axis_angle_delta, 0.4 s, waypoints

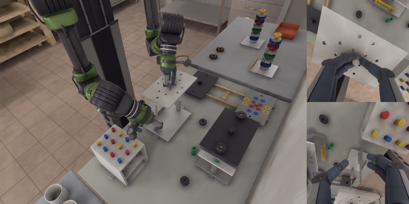R 430 -232 216, -7 25 -97, -90 -44 -4, 43, tips 0 -31 145, 12 29 146, -12 29 146. L 380 -28 262, -1 6 -100, 37 -93 -6, 4, tips 0 10 143, 12 -11 145, -12 -12 146. Base. Camera 750 -505 800, -48 48 -73, 77 64 -9

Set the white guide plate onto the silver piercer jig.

right position: 0.1 0.1 0.0; gripper: 4.3; thumb: 0.0 0.0 0.0; index: 0.0 0.0 0.0; middle: 0.0 0.0 0.0
left position: -0.5 -1.1 -2.5; rotation: -0.94 0.35 0.03 0.3; gripper: 0.0; thumb: 0.0 -1.0 -0.4; index: 0.0 1.0 -0.4; middle: 0.0 1.1 -0.4
base: 0.0 0.0 0.0
